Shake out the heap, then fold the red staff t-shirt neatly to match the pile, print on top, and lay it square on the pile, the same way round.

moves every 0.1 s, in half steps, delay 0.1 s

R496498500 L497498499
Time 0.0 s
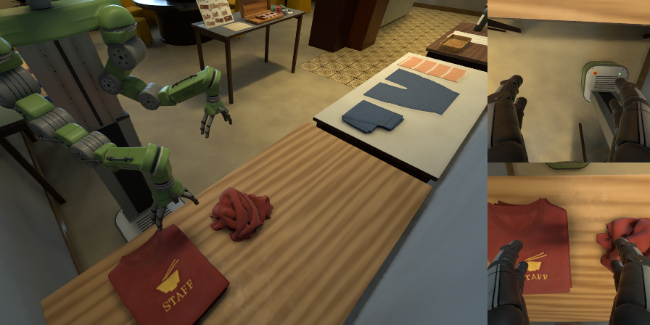C545 R436674364500600500573500569126t518426647i518574647m482574647r482426647e369631398 L463674484500600500427500431126t518574647i518426647m482426647r482574647e391637495

B501502500
B502507500
B505514500
B507521500
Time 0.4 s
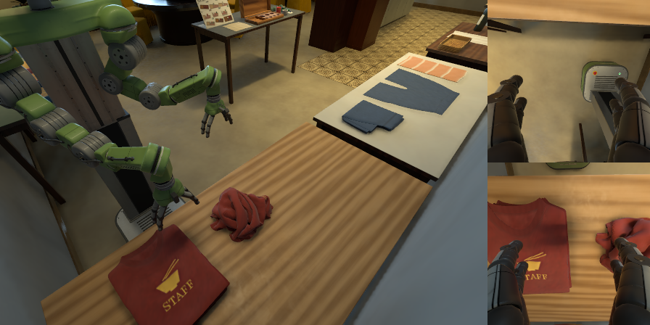C545 R437674365500600500573500569126t518426647i518574647m482574647r482426647e371631398 L464674484500600500427500431126t518574647i518426647m482426647r482574647e392637496

B509527500
B511534500
R503498505 B514539500
L500500504 B515544500
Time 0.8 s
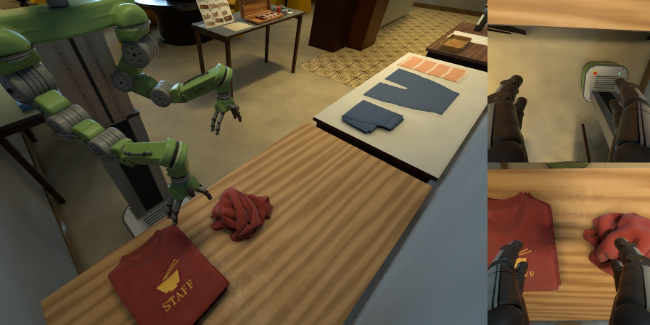C545 R450674370500600500573500569126t518426647i518574647m482574647r482426647e382631403 L477674490500600500427500431126t518574647i518426647m482426647r482574647e403637501

B517548500
B518553500
B519556500
B519558501
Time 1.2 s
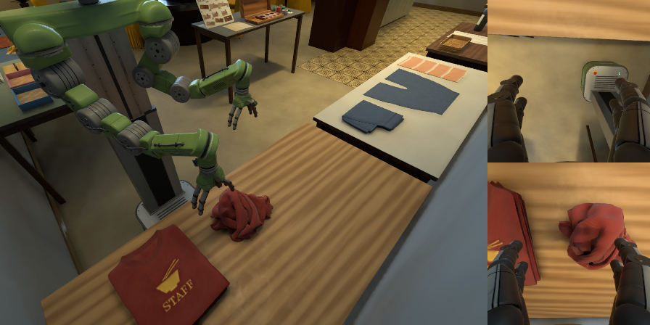C545 R471674380500600500573500569126t518426647i518574647m482574647r482426647e402631413 L498674500500600500427500431126t518574647i518426647m482426647r482574647e423637510

B520560501
B521561500
B521561500
B520560500
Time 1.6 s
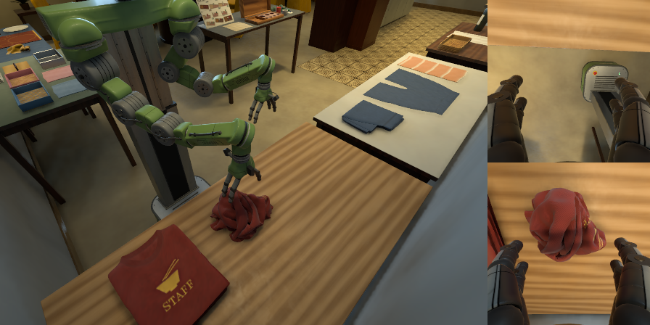C545 R497674392500600500572500569126t518426647i518574647m482574647r482426647e427631424 L524674512500600500427500431126t518574647i518426647m482426647r482574647e448637522

B520559500
B519556500
B518553500
B517549500
